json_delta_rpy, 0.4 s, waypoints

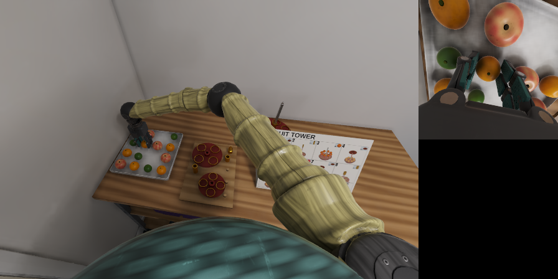R 825 202 37, 0 -1 -100, -37 -93 1, 46. Base. Head -13 50. Camera 126 -17 812, 63 -14 -76, -22 -98 0

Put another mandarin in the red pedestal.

{"arm": {"position": {"x": 0.2, "y": -0.1, "z": 10.3}, "rotation": {"roll": 0.1, "pitch": 0.0, "yaw": 0.0}, "grip": 0.36}}
